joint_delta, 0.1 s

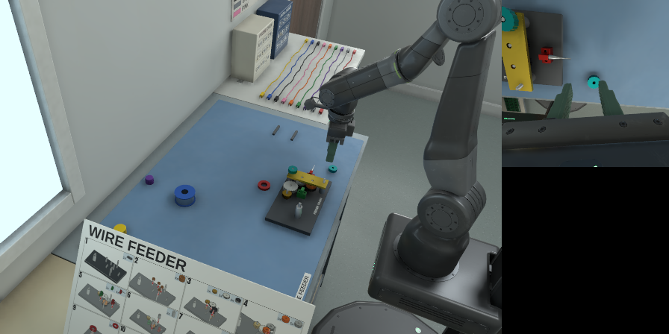R joints 18 22 109 0 48 -29, 376 -170 936, 1 0 -100, 18 -98 0, 38. Torso joints 440. Base. Camera 253 843 1688, 26 -72 -64, -92 -39 7

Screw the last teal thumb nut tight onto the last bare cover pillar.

R528513510499478335500 B500500500
